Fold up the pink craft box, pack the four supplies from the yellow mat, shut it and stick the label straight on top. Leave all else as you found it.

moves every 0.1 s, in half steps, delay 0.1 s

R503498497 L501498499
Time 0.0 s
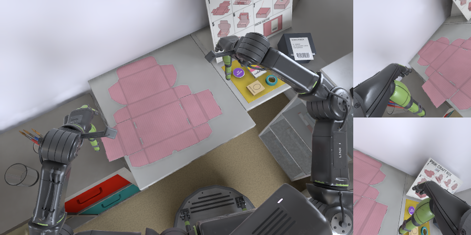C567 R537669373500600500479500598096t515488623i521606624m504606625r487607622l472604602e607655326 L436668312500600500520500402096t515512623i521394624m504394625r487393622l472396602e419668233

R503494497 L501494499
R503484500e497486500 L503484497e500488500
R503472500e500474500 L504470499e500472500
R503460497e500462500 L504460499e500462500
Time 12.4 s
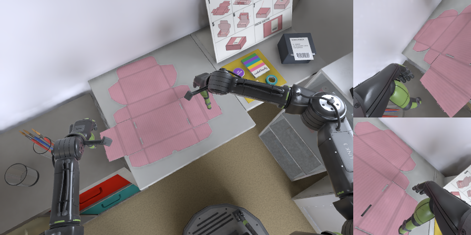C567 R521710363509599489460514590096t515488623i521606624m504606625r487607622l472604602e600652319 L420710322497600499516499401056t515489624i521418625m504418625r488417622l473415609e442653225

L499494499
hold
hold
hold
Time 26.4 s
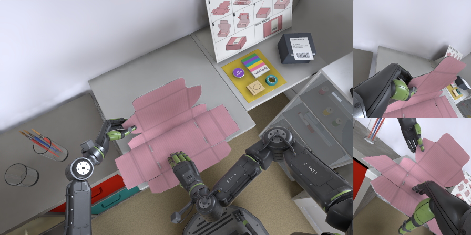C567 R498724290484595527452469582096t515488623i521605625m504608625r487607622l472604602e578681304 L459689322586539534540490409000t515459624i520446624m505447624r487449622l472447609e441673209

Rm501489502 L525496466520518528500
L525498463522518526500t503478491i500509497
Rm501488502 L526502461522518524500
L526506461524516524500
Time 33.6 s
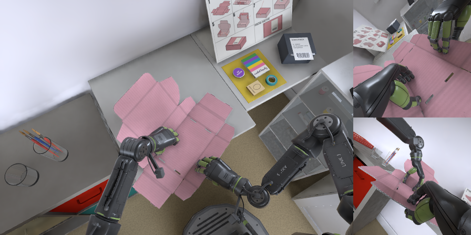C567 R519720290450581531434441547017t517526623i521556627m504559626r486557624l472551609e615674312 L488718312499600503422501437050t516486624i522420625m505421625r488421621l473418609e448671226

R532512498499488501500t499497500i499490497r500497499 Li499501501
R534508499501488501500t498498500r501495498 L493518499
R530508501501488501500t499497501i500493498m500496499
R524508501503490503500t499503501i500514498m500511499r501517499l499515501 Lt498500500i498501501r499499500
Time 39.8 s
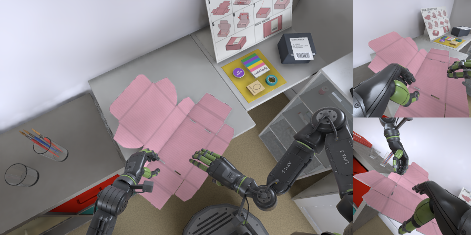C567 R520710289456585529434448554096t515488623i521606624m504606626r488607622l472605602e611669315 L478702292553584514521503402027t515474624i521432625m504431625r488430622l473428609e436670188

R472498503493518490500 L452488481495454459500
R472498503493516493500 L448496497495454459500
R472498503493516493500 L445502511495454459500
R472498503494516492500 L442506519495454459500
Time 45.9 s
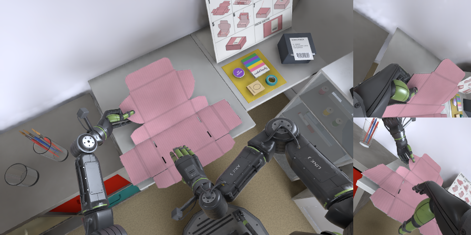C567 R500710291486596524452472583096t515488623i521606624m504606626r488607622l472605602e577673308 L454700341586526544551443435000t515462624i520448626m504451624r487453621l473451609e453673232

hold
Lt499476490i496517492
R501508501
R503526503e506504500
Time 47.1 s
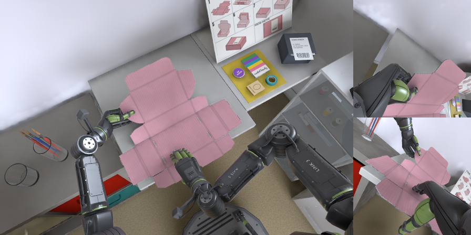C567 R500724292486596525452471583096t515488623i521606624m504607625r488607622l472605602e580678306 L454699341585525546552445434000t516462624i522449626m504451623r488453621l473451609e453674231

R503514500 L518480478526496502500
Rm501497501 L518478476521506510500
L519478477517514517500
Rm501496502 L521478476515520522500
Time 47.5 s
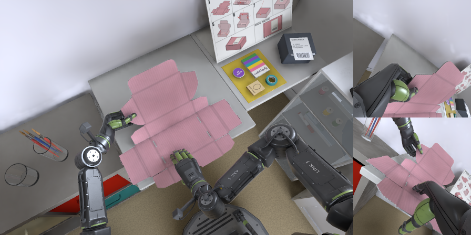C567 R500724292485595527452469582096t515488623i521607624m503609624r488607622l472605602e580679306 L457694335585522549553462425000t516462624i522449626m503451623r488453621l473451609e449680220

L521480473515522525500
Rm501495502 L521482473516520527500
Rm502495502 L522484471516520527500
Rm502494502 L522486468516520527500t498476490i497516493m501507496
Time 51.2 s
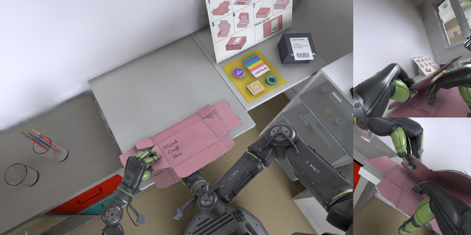C567 R500724292484595528453468582096t515488623i521605624m504606625r488607622l472605602e580679306 L479702298559554560498575434000t514464624i521450625m504450623r487452621l473451609e463706182

hold
R504514499
hold
hold
hold
Rm501490502
hold
hold
hold
hold
hold
Rm501491502
Lt505474489r501506496
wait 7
Rm502491503
hold
hold
hold
hold
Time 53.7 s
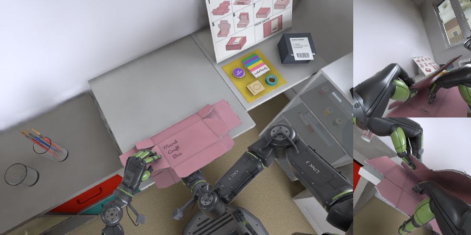C567 R500724292484595528453468582096t515488623i521605624m504606625r488607622l472605602e580679306 L479702298559554560498575434000t515463624i521450625m505450623r488451621l473451609e463706182

hold
Rm501492502
hold
hold
hold
Lt506474489m500509495r501505497
Rm502492501
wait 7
Rm501492503
hold
hold
hold
hold
L507502493500500503500
L506502491
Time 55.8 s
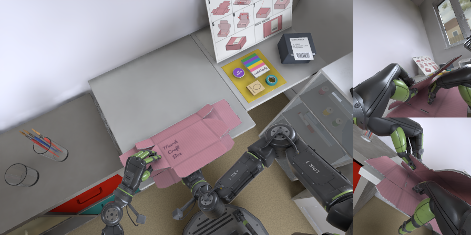C567 R500724292484595527453468582096t515488623i521606624m504606625r488607622l472605602e580679306 L479702298559554560498576435000t515463624i521450625m505450623r488451621l473451609e463706182

L501496499493500496500
L494486509483500492500
L486474523470502485500
L478466534459500480500
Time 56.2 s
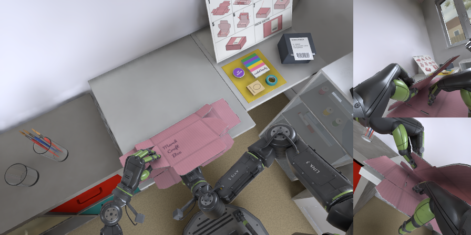C567 R500724292484595527452468582096t515488623i521606624m504606625r488607622l472605602e580679306 L478700298561555557501571430000t515463624i521450625m505450623r488452620l473451609e461705182

L472464543453498477500
L470466546454498475500t505473489m500509495r501503499e447432558
L468472547456498477500
L468478550454498478500
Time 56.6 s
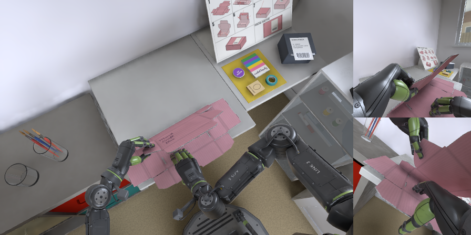C567 R500724292484595527452469582096t515488623i521606624m504607625r488607622l472605602e580679306 L473692308574557535512540409000t516463624i521449626m503451623r488452620l473451609e447689196

L468484550456498480500
Rm500491502 L470488549459498480500
L471492544461498479500
L472496543464498482500t504474488m503509494
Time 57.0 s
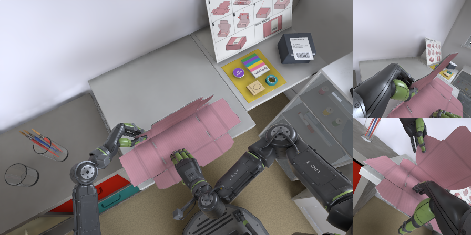C567 R500724292484595527452468582096t515488623i521606624m504606625r488607622l472605602e580679306 L467689317583553520516512402000t516463625i521449626m502451623r488452620l473451609e445682209

L474498541466498484500
L477500536467498485500t502480492i499509497m502508495r500502499
L481498531473496485500t501493498i500503499m500503499r500501500
L483498526479494488500t500501500i500499500m499499500r500499500l500499500
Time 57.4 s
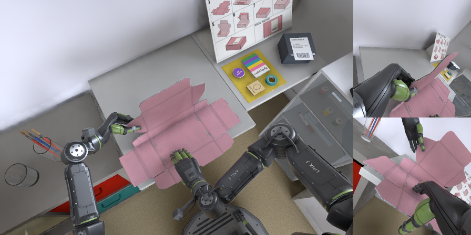C567 R499724292484595527452468582096t515488623i521606624m504606625r488607622l472605602e580679306 L462689325589544509517485403000t516463624i521449626m503451623r488452620l473451609e448673224

L486498520481492490500t501503500i500493501m499497500r500497500l500496500
L490498516486490492500t501503500i500491502m498494500r500494500l500495500
Rm500492501 L493500513491490492500t501514499i501478499m499486501r500480501l500477500
L493506510496488493500t500524499i500469498m499474502r498470502l499476501
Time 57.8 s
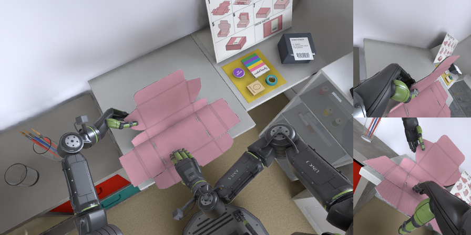C567 R499724292484595527452468582096t515488623i521606624m504606625r488607622l472605602e580679306 L460689329593537509521471406006t516468625i521447626m502447623r488448620l473446609e452668233

L494506509497486494500t499517500i500477498m501479502r499476501
Rm500492502 L494506506497486494500t499508500i499488499r500487500l501487499
L489504503499488496500m502494500r501495499l500493499
L480502498497490497500l500495499
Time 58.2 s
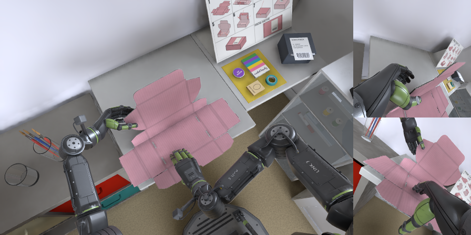C567 R499724292484595527452469582096t515488623i521606624m504607624r488607622l472605602e580679306 L458691331593532517528468410049t515486625i521420625m502424625r487422622l473421610e452670232

Rm500491503 L469502486499494499500
L456500474m501499500
L450500468
L450496471500500500500
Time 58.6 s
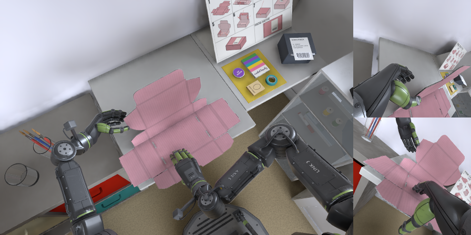C567 R500724292484595527452469582096t515488623i521606624m504607625r488607622l472605602e580679306 L449691327593532521531467411050t515486625i521420625m504421625r488420621l472418609e450669230

L471498484
L494498494
hold
hold
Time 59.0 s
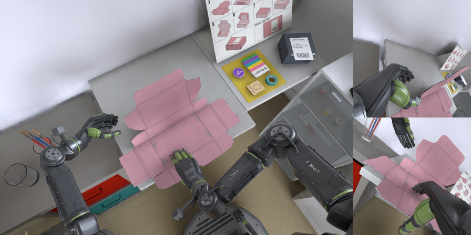C567 R499724292484595527452469582096t515488623i521606624m504607625r488607622l472605602e580679306 L444691324593531521531467411050t515486625i521420625m504421625r488420621l472418609e449667229

hold
hold
Rm500490502
hold
hold
Rm500490503
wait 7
Rm501490502
hold
hold
hold
hold
hold
Rm500491501
hold
hold
hold
hold
hold
Rm500490503
hold
hold
hold
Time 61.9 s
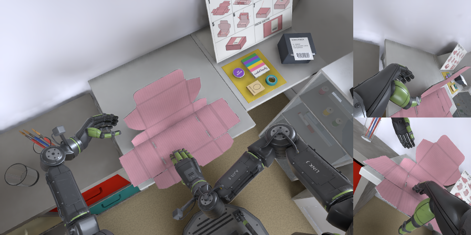C567 R499724292484595527452469582096t515488623i521606624m504607625r488607622l472605602e580679306 L444691324593532521531467411050t515486625i521420625m504421625r488420621l472418609e449667229

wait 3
R506502500 L514498480509518517500
R507490498t500511501i500492501m500489501r500494500l500496502 L528498460518534534500e477504469
R507482496t500517502i500483502m500487500r500488500l500491505e500486508 L533498451521540539500e477506461
R510480493t500516501i500484501r500489500 L534496450521542542500
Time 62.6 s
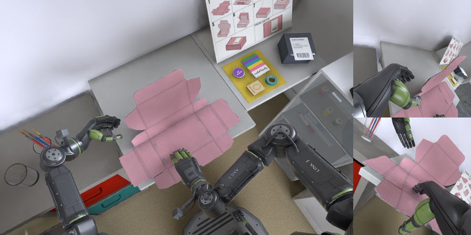C567 R500723292485595526452470582096t515490623i521604624m504603626r488606622l472604603e580678306 L446692320590542512523476406050t515486625i521420625m504421625r488420621l472418609e447668226

R515484493t500513500i500487500m500490499r500489500l500494503 L536494451522542541500
R523492494499498501500t500511500i500489500m500489500r500489500l501491503 L539498451521542539500
R524498498501494504500t500513500i500488500m500488500r500489500l501489503 L540500455521542539500
R524498501503490506500t500512500i500488500m500488500r500489500l500490502 L543502464521540539500
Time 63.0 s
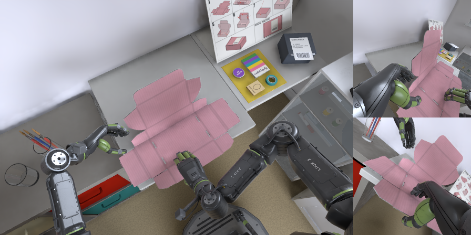C567 R503720291485596524451471582059t515510624i521583625m504586626r488589622l472592608e583677308 L454693307570571494493498400050t515486625i521420625m504421625r488420621l472418609e442670216

R527498504504488507500t500510500i500488500m500488500r500488500l500487500 L553504482521540539500
R527498504507486507500t500508500i500495500m500488500r500488500l500489500 L565508499522542541500
R527500504507484507500t500502500i500496500m500495500r500490500l500490500 L578512520522542541500
R527500504506484508500t500502500m500496500 L585516532522540541500e518494545
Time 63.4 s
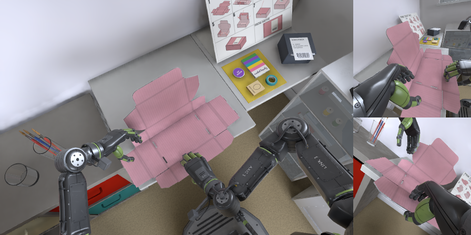C567 R508720292478594527444465576034t515522625i521571625m504572626r488574622l473576609e592676311 L465695304541590489462507408050t515486625i521420625m504421625r488420621l472418609e443670217

R528500505506486508500t500503499i500496499m500498499l500497500e544486512 L590518539522540541500
R527498504506486508500t501515496i500491498m500495498 L588520538521540539500
R527498504506486508500t500505499i500497500m500498500 L578524534519536535500
R527500504506486508500t501512497i500494499m500496499 L563534527516528529500
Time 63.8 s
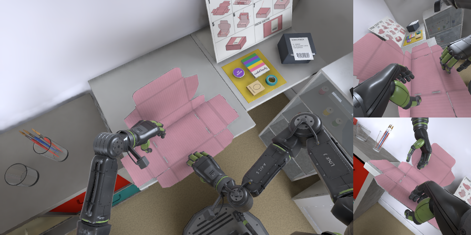C567 R513720293470591528439459568026t515527624i521567625m504569625r488570622l472572609e599674313 L481700313513599495437505422050t515486625i521420625m504421625r488420621l472418609e447669225

R526500502506484508500t499493502i500505501m500502501 L538544515510518518500
R526498502504484507500 L518552504504508507500
R524498504507486507500 L504554499501502501500
R523500502507486507500 L501548499
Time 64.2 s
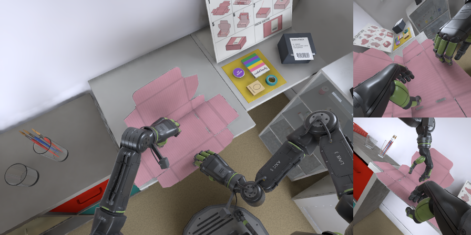C567 R519720294460588527434452558026t515527624i521568625m504569625r488570622l472572609e613671314 L490711317498600502426500433050t515486625i521420625m504421625r488420621l472418609e453674230

R524500504506486508500e545484499 L500538497500500500500
R526498505506486508500 L501526499
R526498502504484507500 L501520499
R526500502504484507500 L500520497
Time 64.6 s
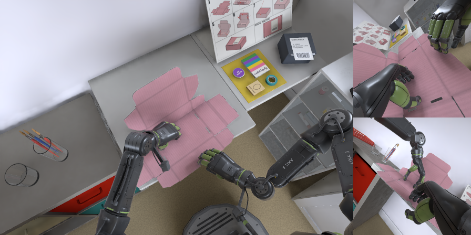C567 R523720295453584527432446549029t515525624i521569625m504569625r488570622l472572609e621669313 L490718317498600503426500433050t515486625i521421625m504421625r488420621l472418609e454677229

R523500505506486508500 L499522496
R523502505506486508500 Li501498501
R523500505506486508500 Li501497501
R523500505504486507500 Li501496501
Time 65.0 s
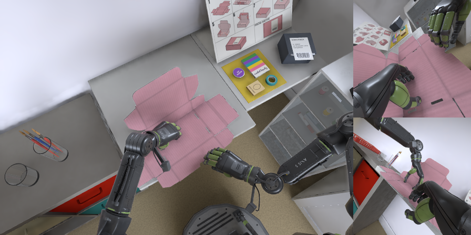C567 R528720296445580525430440538029t515525624i521569625m504569625r488570622l472572609e632666311 L490718318498600504426501433050t515487625i520423625m504421625r488420621l472418609e454677230

R514500503503492503500
Lt500498499i501495501
hold
Lt500497499i501494501
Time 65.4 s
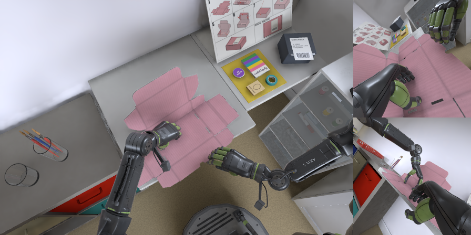C567 R532721296441578523429437532029t515525624i521569625m504569625r488570622l472572609e638665309 L490718318498600504426501433050t515487624i521423625m504421625r488420621l472418609e454677230

Lt500497500
Li500493501
R499500501
Li500493501
R497498500
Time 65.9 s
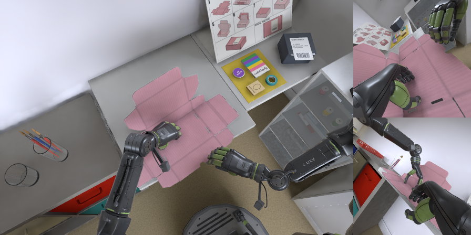C567 R531721296441578524430437533029t515525624i521569625m504569625r488570622l472572609e638665309 L490718318499600504426502433049t515486624i521422625m504421625r488420621l472418609e454677229

Li501492501
hold
Lt499498501
R495502511500498500500 Li501492501
R484504529500494500500e490490507 Li500491501
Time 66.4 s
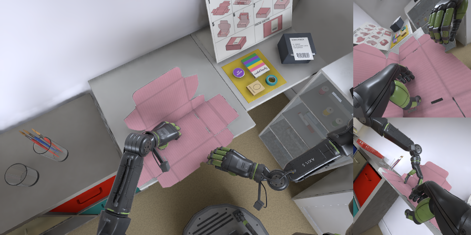C567 R531720296441578523429437533029t515525624i521569625m504569625r488570622l472572609e637665309 L490718318499600504426502433049t515485624i521422625m504421625r488420621l472418609e454677229

R477506539500492500500e486484512
R472506540500492500500
R477496533499494499500
R485480524496496496500 Lt499500500i501491501
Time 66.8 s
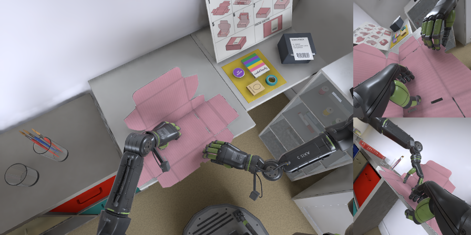C567 R526722304440578520428437528029t515525624i521569625m504569625r488570622l472572609e634662311 L490718318499600504426501433048t515485625i521422625m504421625r488420621l472418609e454677229

R489468517491500492500 Li501490501
R489456517488504489500
R486452520487504488500e483436517
R481454526486504486500t498507499 Lt499501499
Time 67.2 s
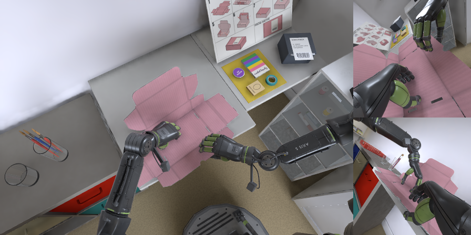C567 R524716307445582515424443532035t516519625i521569625m504569625r488570622l472572609e634656313 L490718318499600504426502432048t515484625i520422626m504421625r488420621l472418609e454677229

R477462530484506485500t498509499 Li502490500
R474468536484506485500t498510499 Lt499502499
R472476540484506485500t499511499 Lt500501500
R470486543484506485500t499511498
